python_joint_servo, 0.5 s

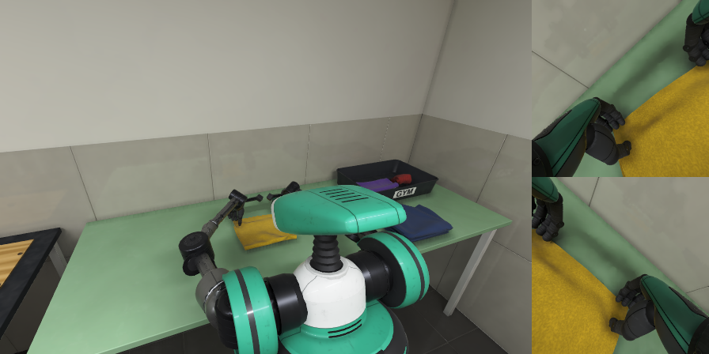R joints 81 25 -56 70 43 -72 32, 721 -138 18, -2 0 -100, 100 7 -2, 30, tips 15 25 125, 21 69 125, 4 70 125, -13 70 122, -28 72 110. L joints 96 19 -80 62 55 -64 43, 729 68 19, -2 1 -100, -100 8 2, 30, tips 15 -25 124, 21 -69 125, 4 -70 125, -13 -70 122, -28 -72 109. Torso joints 144. Base. Camera -271 288 774, 84 -30 -45, -34 -94 1
right.servo_j([1.421, 0.445, -0.976, 1.225, 0.751, -1.255, 0.558])
right.gripper.move(0.030)
right.move_thumb(0.015, 0.025, 0.125)
right.move_index(0.021, 0.069, 0.125)
right.move_middle(0.004, 0.070, 0.125)
right.move_ring(-0.013, 0.070, 0.122)
right.move_little(-0.028, 0.072, 0.110)
left.servo_j([1.677, 0.327, -1.398, 1.080, 0.967, -1.125, 0.743])
left.gripper.move(0.030)
left.move_thumb(0.015, -0.025, 0.124)
left.move_index(0.021, -0.069, 0.125)
left.move_middle(0.004, -0.070, 0.125)
left.move_ring(-0.013, -0.070, 0.122)
left.move_little(-0.028, -0.072, 0.109)
torso.move(0.144)
base.move(0.000, 0.000, 0.000)

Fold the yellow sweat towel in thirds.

right.servo_j([1.418, 0.441, -0.979, 1.216, 0.750, -1.248, 0.556])
right.gripper.move(0.024)
right.move_thumb(0.016, 0.031, 0.123)
right.move_index(0.021, 0.066, 0.125)
right.move_middle(0.004, 0.069, 0.125)
right.move_ring(-0.013, 0.065, 0.122)
right.move_little(-0.028, 0.067, 0.110)
left.servo_j([1.669, 0.327, -1.400, 1.077, 0.961, -1.115, 0.746])
left.gripper.move(0.031)
left.move_thumb(0.015, -0.024, 0.125)
left.move_middle(0.004, -0.069, 0.125)
left.move_ring(-0.013, -0.069, 0.122)
